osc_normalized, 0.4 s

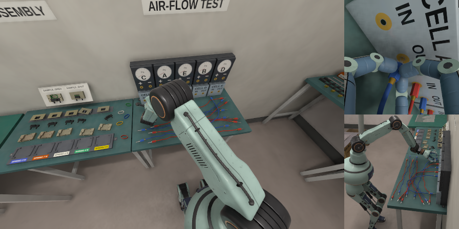R 659 239 48, 91 -12 -40, 15 -79 59, 7, tips 0 -15 132, 4 3 129, -13 8 133. Base. Head -10 54. Camera 45 197 693, 58 -10 -81, -17 -98 0

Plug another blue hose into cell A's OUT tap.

[0.022, 0.002, 0.002, 0.000, 0.000, 0.000, 1.00, 0.000, 0.031, -0.024, -0.037, -0.023, -0.033, 0.039, -0.023, -0.044, 0.000, 0.000, 0.000, 0.000, 0.000]
